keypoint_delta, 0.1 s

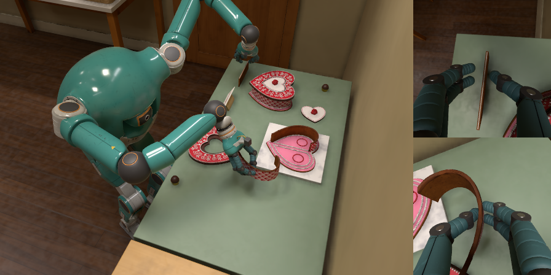R 128 936 733, 50 78 -38, -64 4 -77, 0, tips 0 -10 145, 12 7 146, -12 7 146. L 161 953 1386, 2 86 51, 95 14 -27, 22, tips 0 20 146, 12 -19 147, -12 -19 147. Base. Camera 1838, -1 73 69, 100 2 0

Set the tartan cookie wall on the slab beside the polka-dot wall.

R545504527502498501508498507t500509496i500494497m500493497 L500500500504501499496499501t500500500i500501500m500501500 B500500500
